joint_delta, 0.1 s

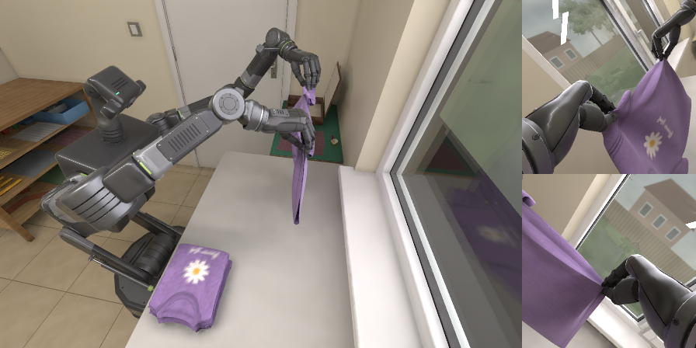R joints 135 15 -90 64 -101 53 -143, 690 18 407, 46 19 -87, 80 34 50, 0, tips 15 39 125, 21 49 125, 5 50 127, -12 46 122, -27 49 110. L joints 115 40 -36 54 88 -80 -23, 656 316 443, 44 -35 -83, -65 51 -56, 0, tips 18 -38 124, 22 -52 126, 7 -48 124, -12 -47 122, -28 -49 109. Torso joints 151. Base. Camera 726 -498 749, -21 72 -66, 96 28 1

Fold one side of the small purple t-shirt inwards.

R500500500500500500500500t507545472i496473485m500484491r500500500l500500500 L500500500500500500500500t504457474i496528485m498511494l500500500 B500500500
